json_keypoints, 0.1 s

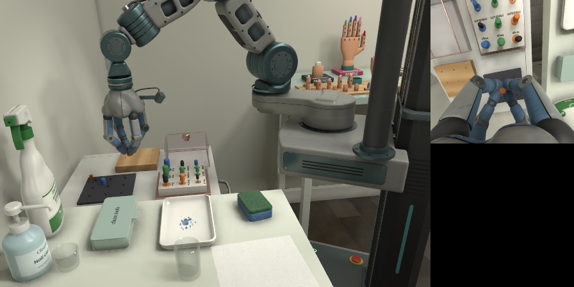R 533 281 126, 1 0 -100, 45 90 1, 9, tips 0 -13 157, 14 0 157, 0 15 157, -14 0 157. Base. Camera -20 951 485, 38 -84 -40, -92 -39 -4
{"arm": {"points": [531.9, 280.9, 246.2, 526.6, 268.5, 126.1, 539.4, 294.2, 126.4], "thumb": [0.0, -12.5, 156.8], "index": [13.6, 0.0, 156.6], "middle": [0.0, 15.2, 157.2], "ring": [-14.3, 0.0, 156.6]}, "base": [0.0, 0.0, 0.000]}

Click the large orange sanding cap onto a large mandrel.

{"arm": {"points": [481.7, 283.8, 245.1, 477.4, 275.2, 125.1, 486.3, 293.1, 125.1], "thumb": [0.0, 9.9, 142.3], "index": [-20.0, 0.0, 132.5], "middle": [0.0, -19.7, 132.0], "ring": [19.3, 0.0, 132.5]}}
